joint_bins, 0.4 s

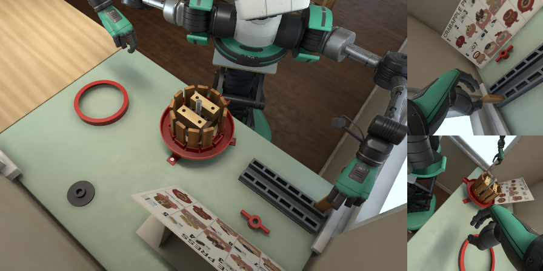R joints 128 119 -71 116 131 -106 -46, 272 -430 192, 0 0 -100, 51 86 0, 21, tips 15 28 124, 23 64 125, 6 65 126, -10 40 66, -22 39 60. L joints 126 52 -92 80 90 -67 -5, 677 275 171, 10 18 -98, -86 51 0, 25, tips 14 -27 124, 24 -67 125, 6 -67 125, -10 -40 66, -21 -39 59. Torso joints 130. Base. Camera 975 -90 895, -50 -3 -87, -16 99 6

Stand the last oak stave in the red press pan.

128 128 128 128 128 128 128 56 128 128 128 128 128 128 128 128 128 128 128 128 128 128 128 127 128 128 126 128 128 127 67 128 128 128 128 128 128 128 128 128 128 128 128 128 128 128 128 128 128 128
